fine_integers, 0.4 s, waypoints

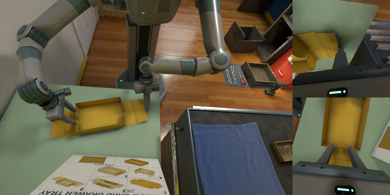R 531 -485 852, 1 21 -98, 100 1 1, 61. L 528 -101 813, 48 -1 -87, -2 100 -1, 0. Base. Camera 872 -251 1583, -47 18 -87, 21 97 9
53054,-48530,85212,-20981,-21279,-2352,6075,52848,-10134,81260,-255,26357,-139,0,0,0,0

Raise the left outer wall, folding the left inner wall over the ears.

52885,-48486,83961,-21002,-21217,-2251,6318,52923,-11565,83667,-1105,26125,-3699,0,14,6,-5
